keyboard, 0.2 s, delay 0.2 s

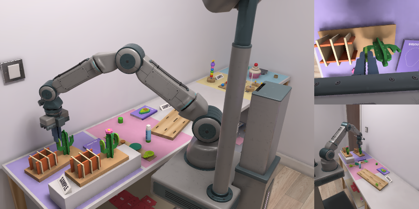R -406 717 1093, 0 100 0, 58 0 82, 4. Base. Camera 831, 1 45 90, 100 -2 0

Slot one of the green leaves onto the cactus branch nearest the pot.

> f1 x4
